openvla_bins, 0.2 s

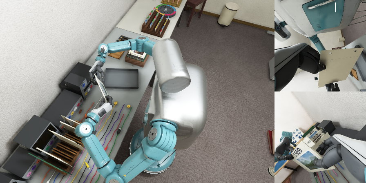R -236 -62 1009, 44 88 -19, -89 45 -3, 22, tips 15 28 124, 24 66 125, 6 66 125. L -180 45 918, -14 -54 83, -91 40 11, 0, tips 15 -39 124, 23 -53 125, 6 -54 125. Base. Camera 1110, 5 -55 -83

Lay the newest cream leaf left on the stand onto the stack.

128 128 128 128 128 128 56 128 130 128 128 126 128 128 127 128 128 128 128 128 128 128 0 128 128 128 128 128 128 128 128 128 128 128 128
